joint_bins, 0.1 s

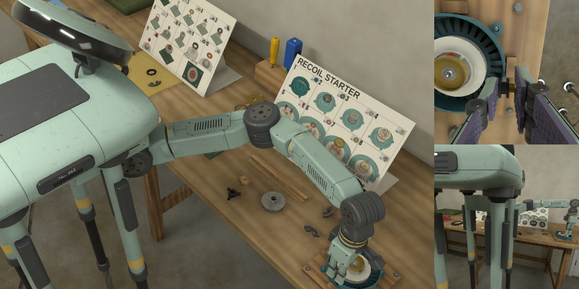R joints 34 104 88 71 77 98 -19, 425 -573 91, 0 2 -100, -100 -5 0, 17. Torso joints 618. Base. Camera -210 -851 1163, 46 53 -71, 76 -65 0

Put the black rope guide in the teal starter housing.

129 127 129 127 128 128 129 26 128 128 128 128
